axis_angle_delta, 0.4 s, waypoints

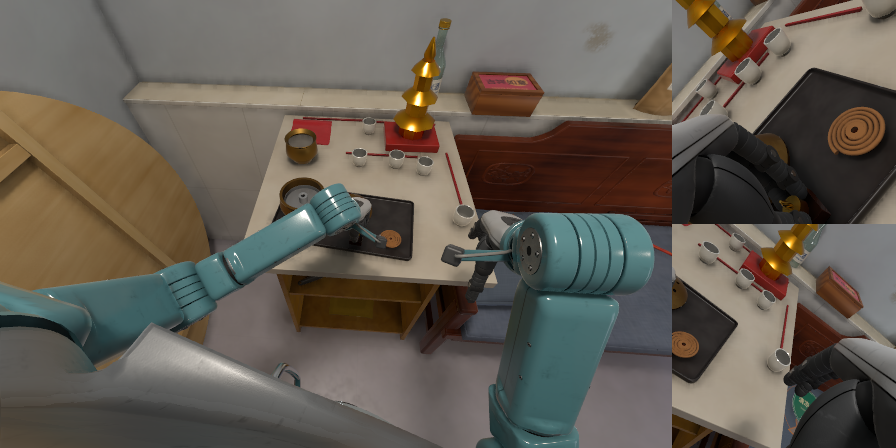R 397 -102 191, 0 0 -100, 100 0 0, 96, tips 15 -12 123, 21 106 124, 4 106 125. L 495 119 35, 0 0 -100, -100 0 0, 10, tips 15 -33 124, 24 -56 126, 6 -59 125. Base. Camera 104 26 587, 57 21 -79, 35 -94 0

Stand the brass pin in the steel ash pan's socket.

right position: 0.0 0.0 0.0
left position: 0.0 0.1 0.9; rotation: 0.58 0.74 0.33 0.1; gripper: 0.0; thumb: 0.1 -1.3 -0.5; index: -0.2 0.8 -0.3; middle: 0.0 0.6 -0.3
base: 0.0 0.0 0.0
